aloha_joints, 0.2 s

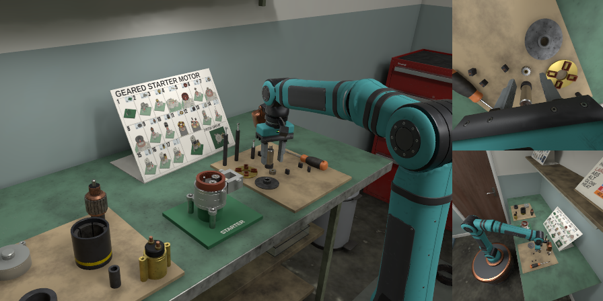R joints 31 0 104 0 76 0, 570 -307 60, 0 1 -100, 51 86 1, 49. Base. Camera 8 739 654, 52 -73 -44, -80 -59 4
[0.545, 0.008, 1.807, 0.007, 1.327, -0.008, 0.45, 0.000, 0.000, 0.000]

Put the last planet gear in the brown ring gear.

[0.544, 0.010, 1.826, 0.003, 1.306, -0.007, 0.34, 0.000, 0.000, 0.000]
